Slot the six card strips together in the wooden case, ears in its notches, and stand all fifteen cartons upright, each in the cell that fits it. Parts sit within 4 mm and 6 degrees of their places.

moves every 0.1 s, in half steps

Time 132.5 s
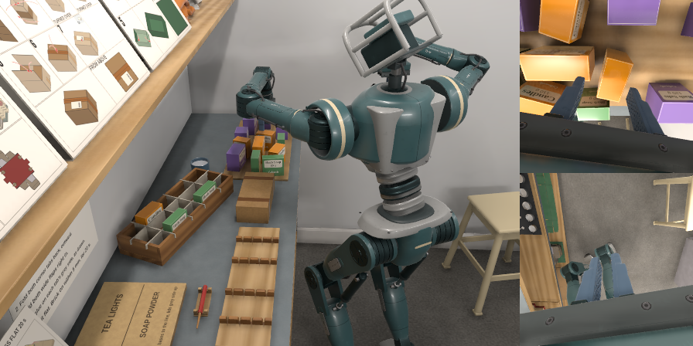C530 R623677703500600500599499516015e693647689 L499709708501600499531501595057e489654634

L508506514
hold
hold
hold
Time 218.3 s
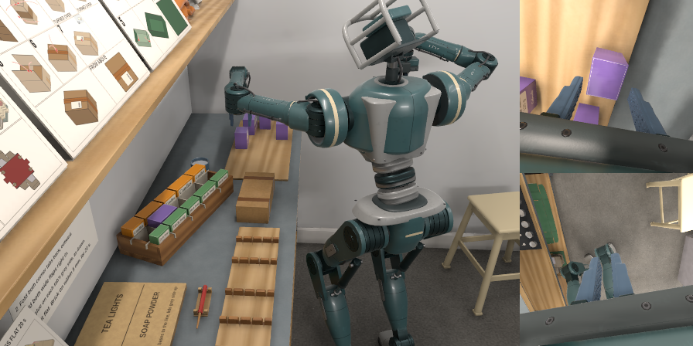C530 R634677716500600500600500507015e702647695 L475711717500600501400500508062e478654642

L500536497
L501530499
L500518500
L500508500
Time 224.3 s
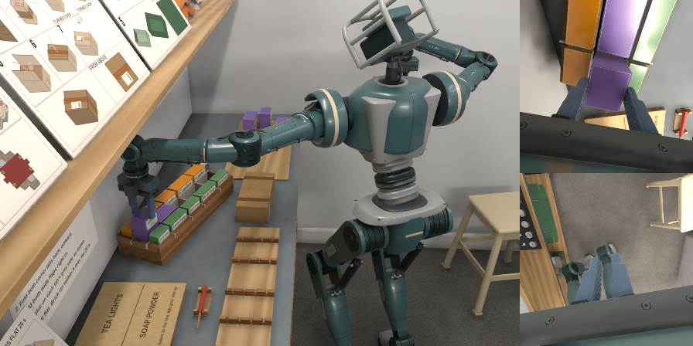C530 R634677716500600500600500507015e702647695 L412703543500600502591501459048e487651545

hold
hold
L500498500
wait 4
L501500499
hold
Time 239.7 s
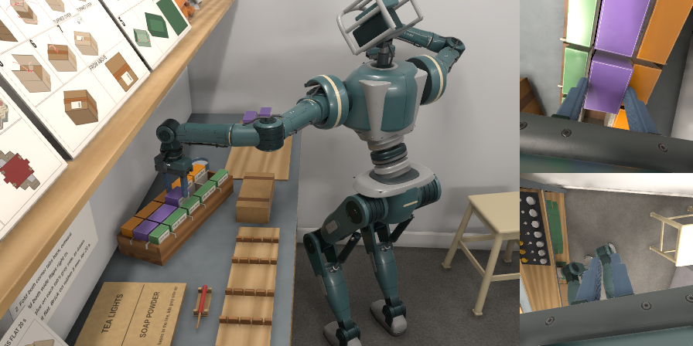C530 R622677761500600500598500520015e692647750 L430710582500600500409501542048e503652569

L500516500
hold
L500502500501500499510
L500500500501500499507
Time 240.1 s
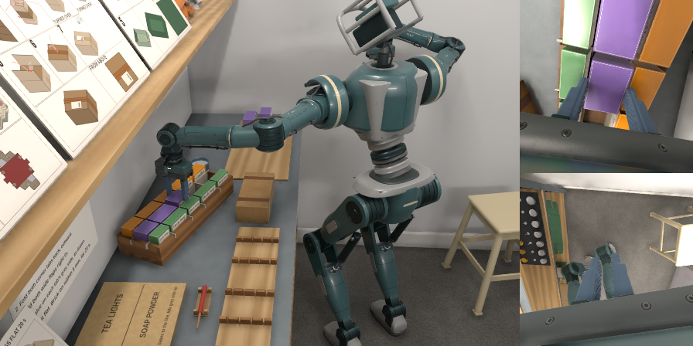C530 R623677761500600500598500520015e692647750 L430712582501600500409501542048e503653569

hold
hold
hold
hold
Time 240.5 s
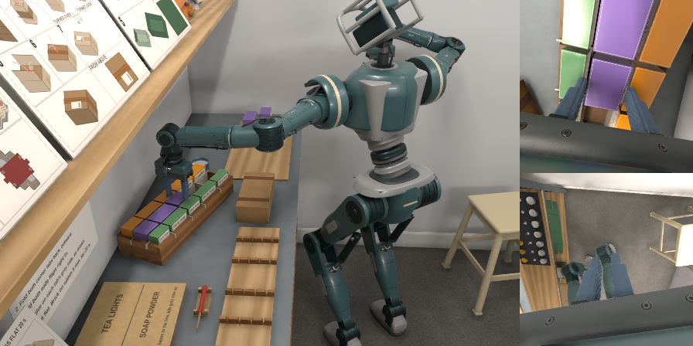C530 R623677761500600500598500520015e692647750 L430712582501600501409501542055e503653569

L500498500
L501488504
L504480513
L512480540500498500500e507498496
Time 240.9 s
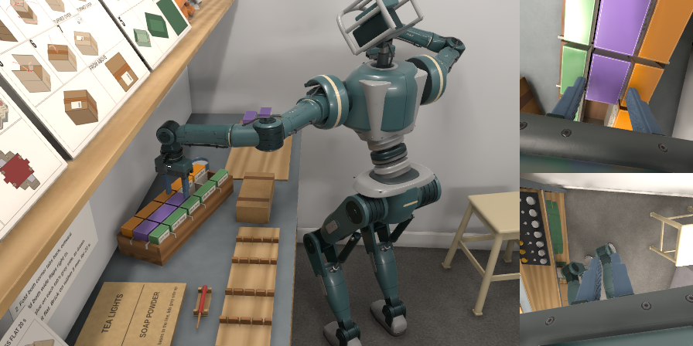C530 R623677761500600500598500520015e692647750 L430710583501600501409501542055e503652569

L523486569500496500503e503502497
L528494596500494500500e500504500
L534498610500494500500
L536500616500494500500
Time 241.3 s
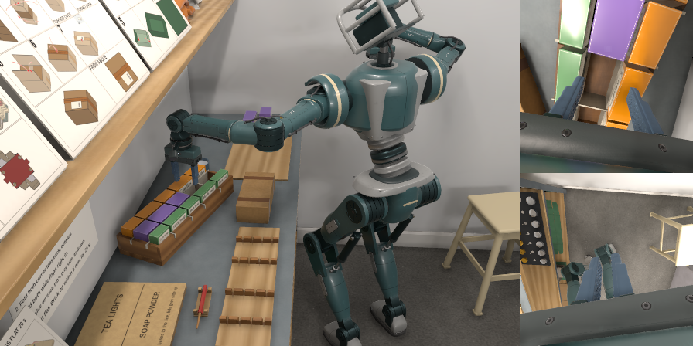C530 R623677761500600500598499520015e692647750 L436708602501600500408500538058e503652569

L537500618500494500500
L537500618501494499500
L537500618503494500500e463508528
L537500618503494500500e459512535
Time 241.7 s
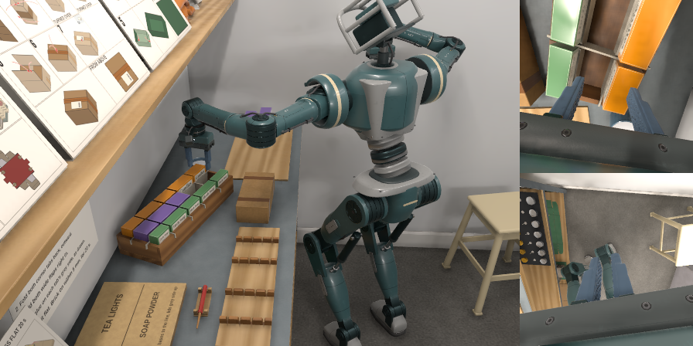C530 R623677761500600500598499520015e692647750 L444708627500600500406500534058e497652574

L536500619500494500503
L535500618500494500500
L536500616500494500500
L537500618501494499500
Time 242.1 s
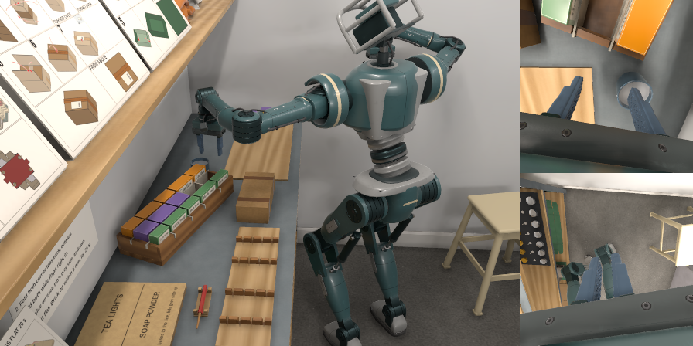C530 R623677761500600500598499520015e692647750 L451708652500600500404500530061e486653586

L537500618501494499500
L535500618501494499500
L536500616500494500500
L537500618501494501500
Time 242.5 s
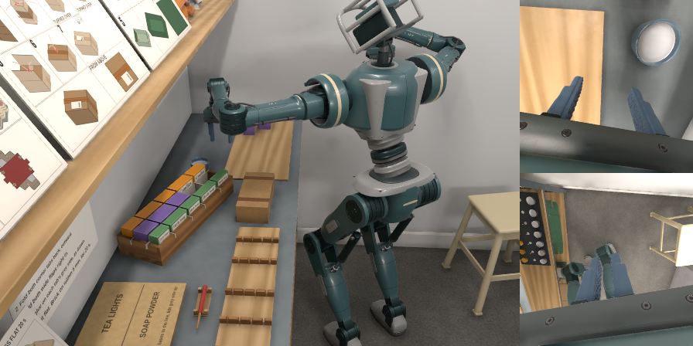C530 R623677761500600500598499520015e692647750 L459708677501600500403501525061e475654604

L536500619501494501503
L535500618500494500500
L536500616500494500500
L536500616503494500500e492500610
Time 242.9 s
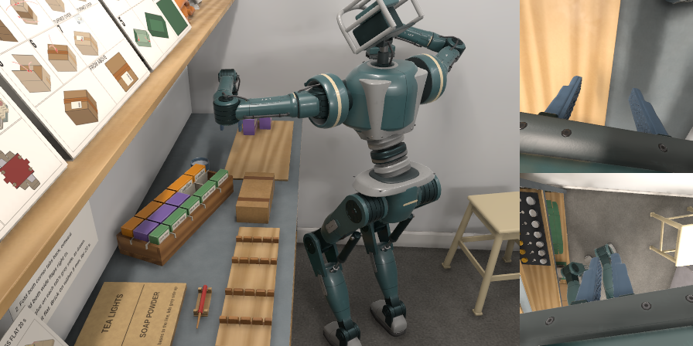C530 R622677761500600500598499520015e692647750 L467708703501600499402501521064e470656628

L535498618503494500500e502496612
L536498619501494501500
L537500618500494500500
L536500616500494500500
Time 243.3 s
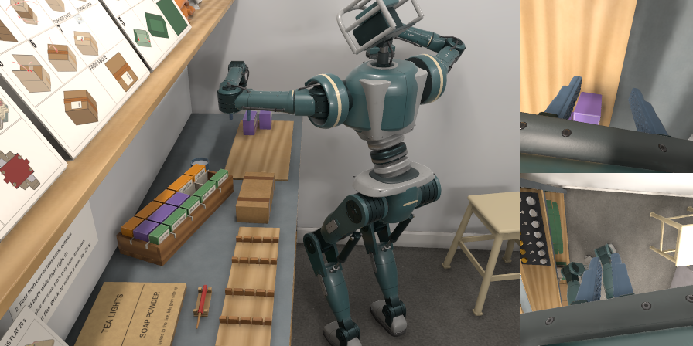C530 R623677761500600500598499520015e692647750 L475708728501600499401501516064e472656653

L533498613501494501503
L531500605503496500500
L526502587503496500500
L517504560
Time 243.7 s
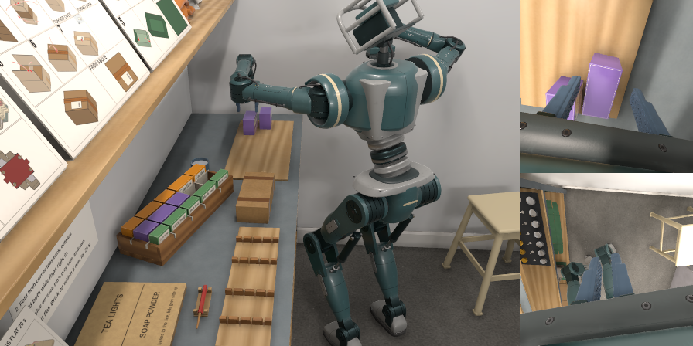C530 R623677761500600500598499520015e692647750 L482708750501600500401501512067e482656675

L508506536501498501500
hold
L501502504
hold
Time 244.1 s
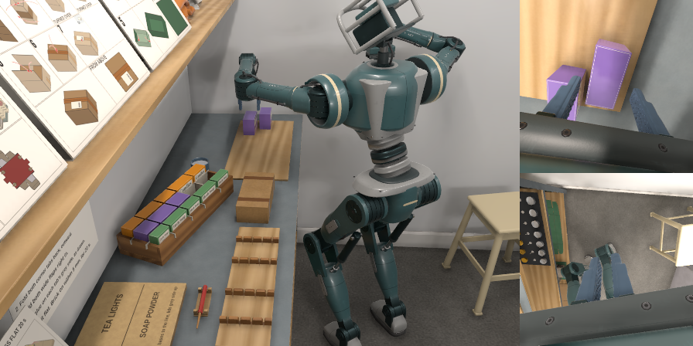C530 R623677761500600500598499520015e692647750 L483709755500600500401500511067e485656680

L500500500
L497502500500500500494
L499510501
L500522503
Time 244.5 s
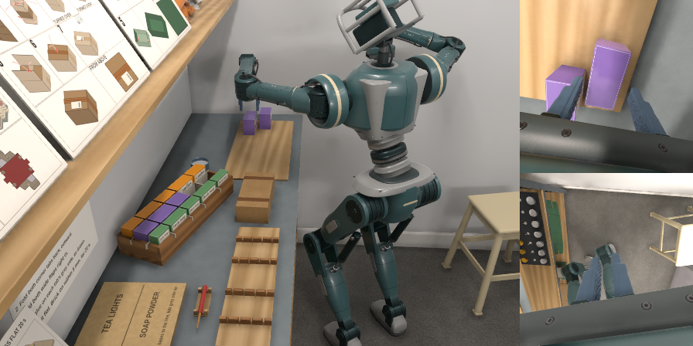C530 R623677761500600500598500520015e692647750 L483710755500600500401500511061e485657680

L501532504
L500534503
L501528501
L500518500
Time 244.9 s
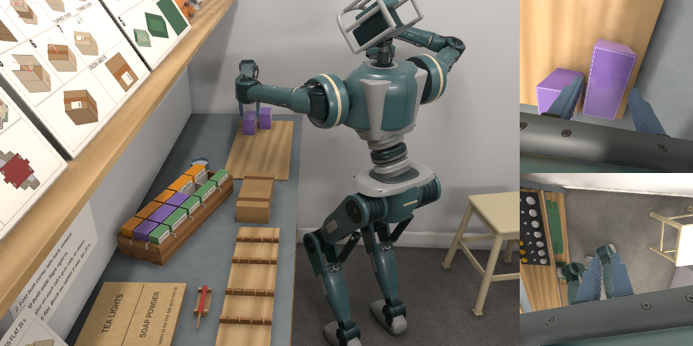C530 R623677761500600500598500520015e692647750 L483716755500600500401500511061e486660680

hold
L500502500501500501478
hold
hold
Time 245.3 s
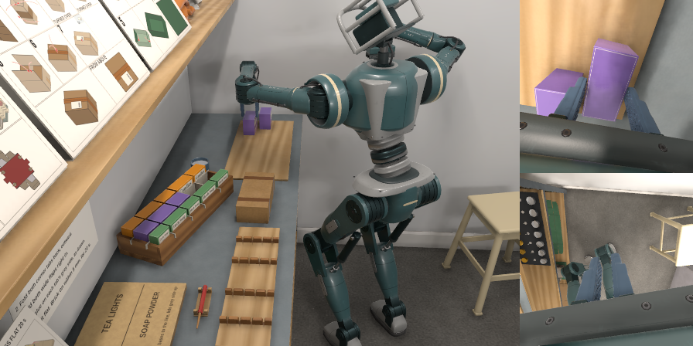C530 R623677761500600500598500520015e692647750 L483717755500600501401500511049e485660680

hold
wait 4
L500498500
L500488500
L500470500
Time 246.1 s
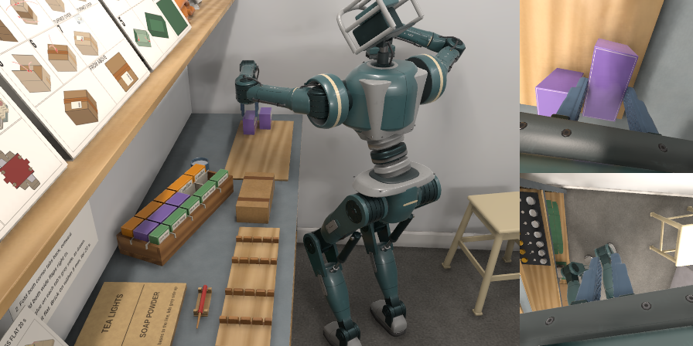C530 R622677761500600500598499520015e692647750 L483716755500600500401500511048e485660680

L500442500
L499418499
L496406487
L493408471500502500500
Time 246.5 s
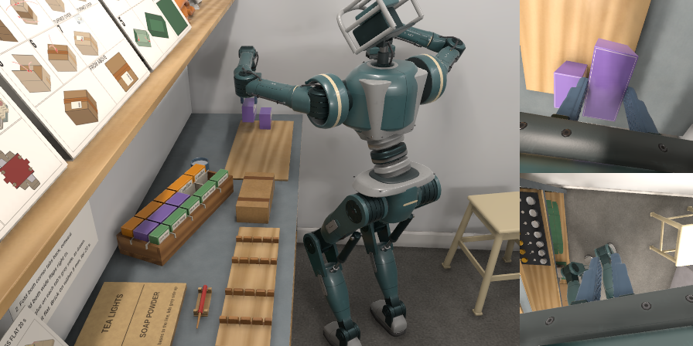C530 R623677761500600500598500520015e692647750 L482698753500600501401500512048e484653679

L480432437500504500500
L472462404499506499500
L465486382499506499500
L464496375499508499500
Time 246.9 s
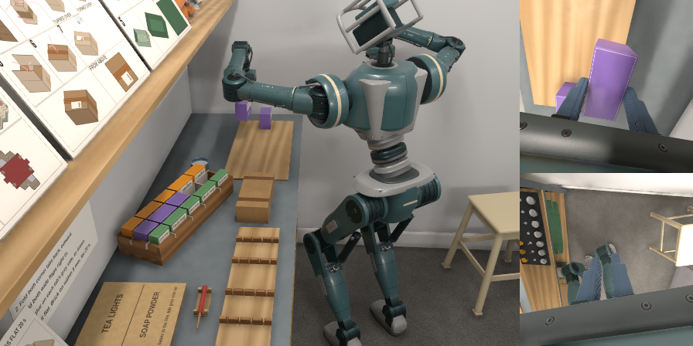C530 R622677761500600500598500520015e692647750 L476691733500600501401500516048e475650662

L464502375499508499500
L464502375499508499500
L464500375499506501500
L464500375499506501500
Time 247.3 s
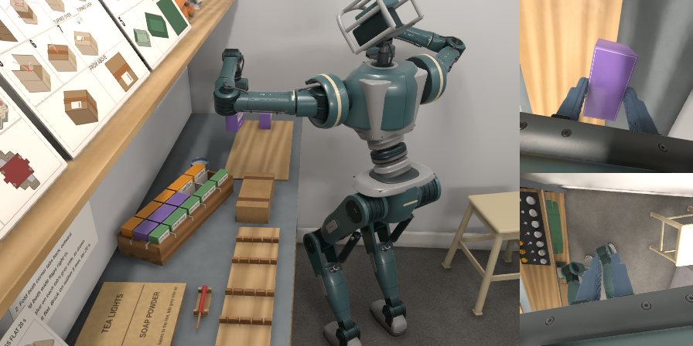C530 R622677761500600500598500520015e692647750 L469691707499600501402499521048e470652636

L466500377499508499500
L466502377499508499500
L464502375499508499500
L464500375499506499500
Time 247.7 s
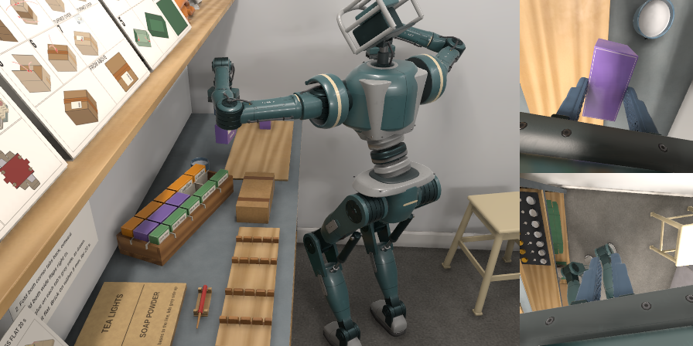C530 R623677761500600500598500520015e692647750 L461692680500600501404500527048e473653611

L466498377500506500500
L464498378500508500500e547506403
L464500378497508500500e550510413
L464500378497506500500e553512422
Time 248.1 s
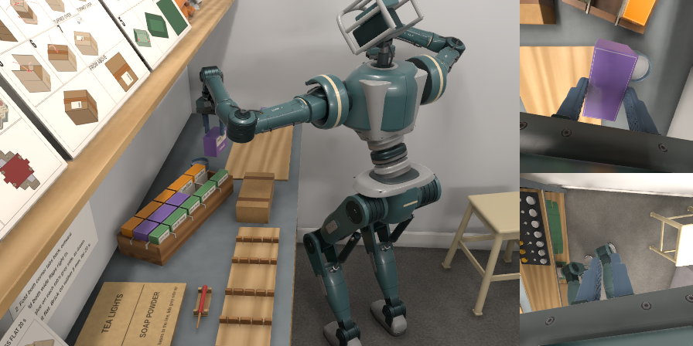C530 R622677761500600500598500520015e692647750 L453692654500600501405500532048e483654590

L464498378500506500500e557508432
L464498378500508500500e558498436
Re501494499 L466500377500508500500e558478444
L466500380497506500500e556472451
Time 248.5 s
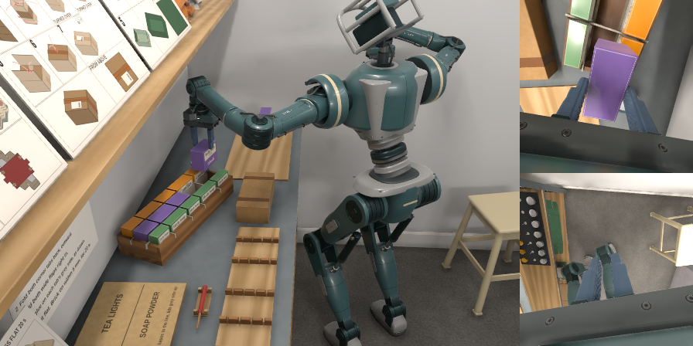C530 R623677761501600500598499520015e692647750 L446692627500600501407500537048e495653575

L467500384497506500500e544476465
L469498395500506500500e538476473
L474502413500506500500
L480506431
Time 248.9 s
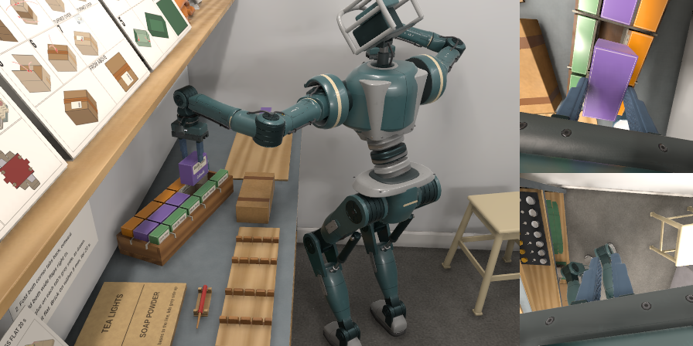C530 R623677761500600500598499520015e692647750 L440692606501600501409500540048e504649569

L486510458499502501500
L492512477
L498508491
hold
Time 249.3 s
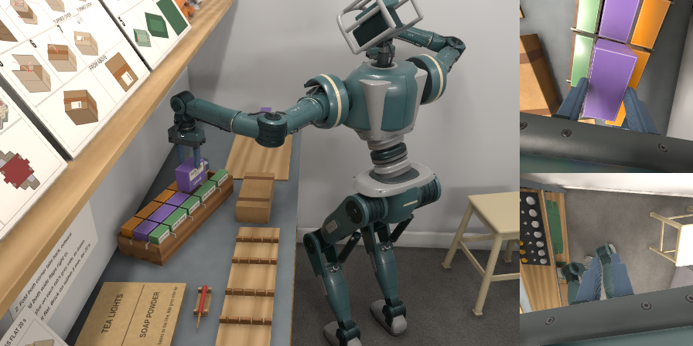C530 R623677761500600500598500520015e692647750 L439694602500600501409500541048e505649568

hold
hold
L503508503500502500500
L504518504
L503526503
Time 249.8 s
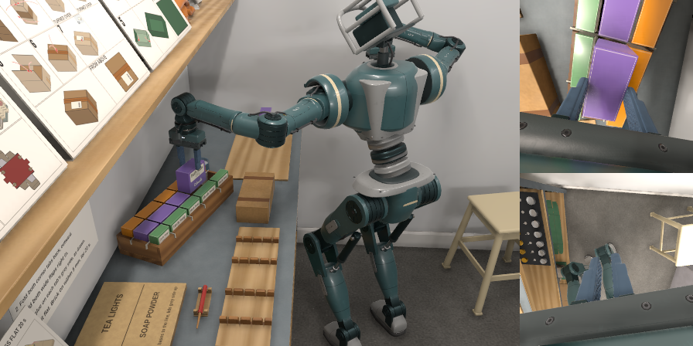C530 R623677761500600500598499520015e692647750 L439696602500600501409500542048e505649568

L501530501
L500528500
L500520500
L500512500
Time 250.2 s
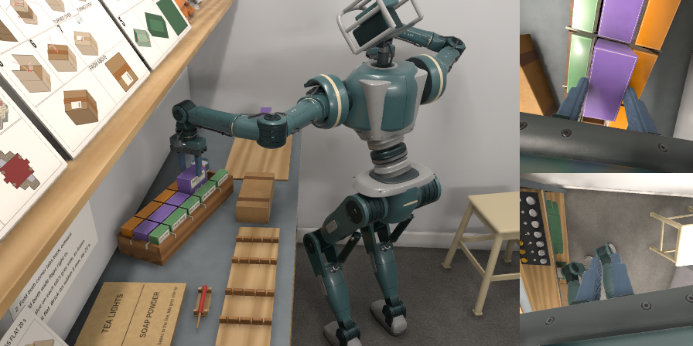C530 R622677761500600500598499520015e692647750 L439702602500600501409500542048e506649568

L501510501
hold
hold
hold
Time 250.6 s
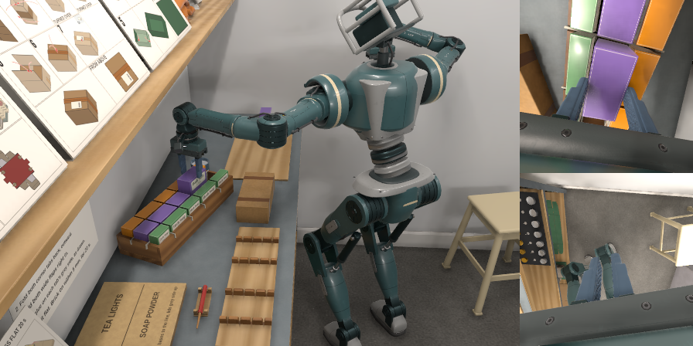C530 R622677761500600500598499520015e692647750 L439704603500600500409500542048e506649568

L501510499e496510501
L501524499
L500532500501500499500
L500534500
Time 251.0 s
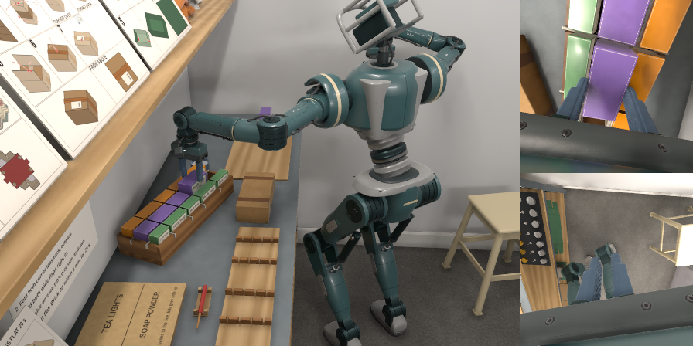C530 R622677761500600500598500520015e693646750 L439708602500600501409500542048e506651568

L499526501
L500514500
L500506500
L500502500500500500510
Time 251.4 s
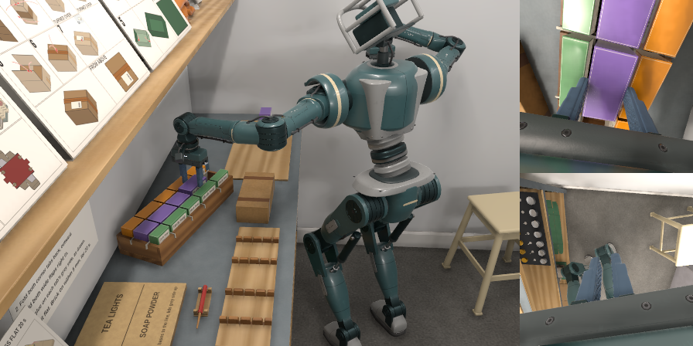C530 R623677761500600500598500520015e693647750 L439712602501600501409500542048e505651568

L500500500500500500507
hold
hold
L501498501
